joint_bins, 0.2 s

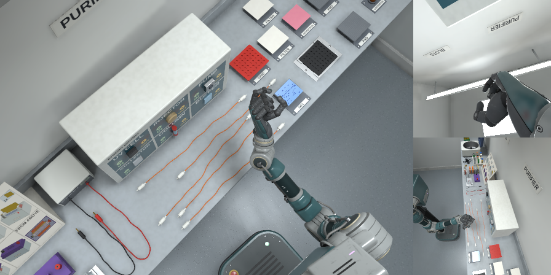R joints 4 6 -3 113 -133 -41 23, 494 -293 390, 3 -79 61, 77 41 49, 14, tips 17 26 106, 17 68 108, 6 43 74, -10 40 66, -21 39 60. Torso joints 795. Base. Camera 292 161 1483, 20 -19 -96, -65 -76 1

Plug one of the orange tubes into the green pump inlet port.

130 135 122 124 163 92 130 36 128 128 128 128 128 128 128 128 128 128 128 128 128 128 128 128 128 128 128
